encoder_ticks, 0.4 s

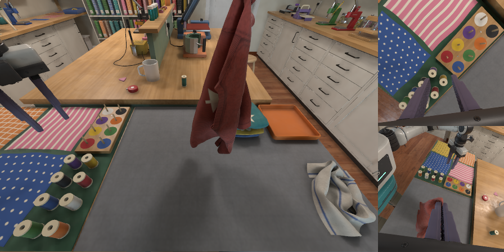R joints 138 41 -101 77 -25 88 -54, 418 -92 1257, -2 69 -73, 98 16 12, 3. L joints 105 67 -81 101 100 -111 -93, 423 368 1000, 0 0 -100, 77 -64 0, 49. Torso joints 287. Base. Head 0 46. Camera 151 0 1257, 70 0 -72, 0 -100 0
3622,2509,900,2924,1761,3045,1438,3,3239,2806,1124,3195,3188,790,988,49,287,0,0,2048,2047,2568

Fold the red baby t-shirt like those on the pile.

3612,2446,903,2877,1831,2950,1530,0,3239,2806,1124,3195,3188,791,988,49,287,0,0,2048,2047,2570
